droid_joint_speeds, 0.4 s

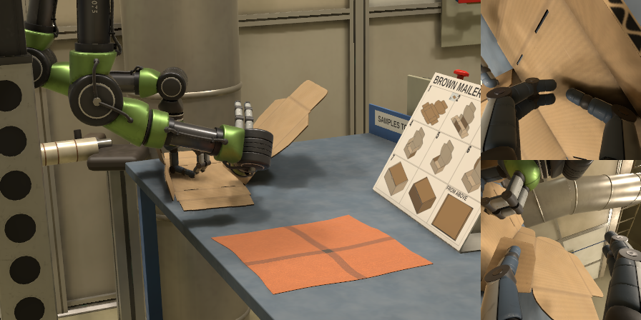R joints 7 -12 85 65 -82 -94, 404 -28 129, 26 94 23, 11 -26 96, 126, tips 0 -74 146, 12 73 146, -12 73 147. L joints -22 -22 109 -4 -93 -35, 333 82 12, 30 -45 -84, -46 70 -54, 13, tips 0 16 130, 12 -14 130, -12 -14 131. Torso joints 714. Base. Camera -243 -1759 536, 34 91 -25, 93 -36 -4

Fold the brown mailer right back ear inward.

[0.32, -0.11, 0.20, -0.18, -0.30, -0.07, 0.32, 0.000, 0.062, 0.016, 0.000, -0.049, 0.014, 0.000, -0.047, 0.014, 0.00, 0.00, 0.00, 0.00, 0.00, 0.00, 0.84, 0.000, 0.000, 0.000, 0.000, 0.000, 0.000, 0.000, 0.000, 0.000, 0.000, 0.000, 0.000, 0.000]
